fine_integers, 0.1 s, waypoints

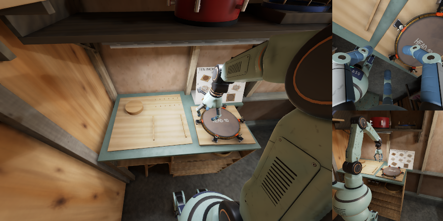R 418 -61 214, 0 0 -100, 6 -100 0, 69, tips 0 -42 147, 37 21 147, -37 21 147. Base. Head -5 50. Camera 48 203 708, 64 -6 -77, -9 -100 0
41804,-6064,21354,-31368,-994,17,6875,0,-4250,14677,3667,2131,14712,-3657,2109,14685,0,0,0,-877,8718

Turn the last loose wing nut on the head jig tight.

41462,-5878,21820,-31358,-981,132,6977,0,-4265,14673,3655,2279,14684,-3691,2157,14676,0,32,0,-860,8719
